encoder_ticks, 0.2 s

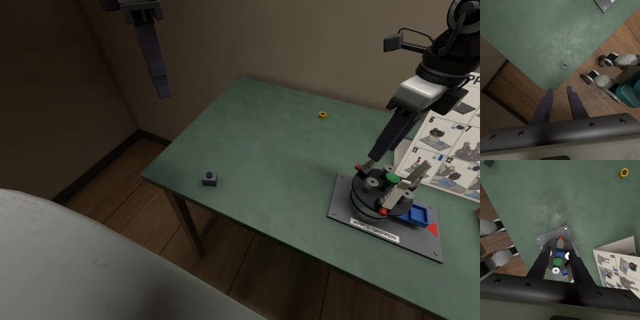R joints 103 17 -99 65 -77 90 -13, 563 -105 181, 0 0 -100, 87 -49 0, 46. L joints 121 63 -92 103 -70 111 6, 400 329 306, 0 0 -100, -61 -79 0, 36. Torso joints 395. Base. Camera 140 35 511, 59 29 -76, 44 -90 0
3219,2239,917,2788,1177,3076,1899,46,3427,2763,996,3221,1257,3311,2121,36,395,0,0,2048

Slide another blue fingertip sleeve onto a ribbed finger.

3241,2240,928,2781,1188,3101,1893,46,3427,2763,996,3221,1257,3311,2121,36,395,0,0,2048
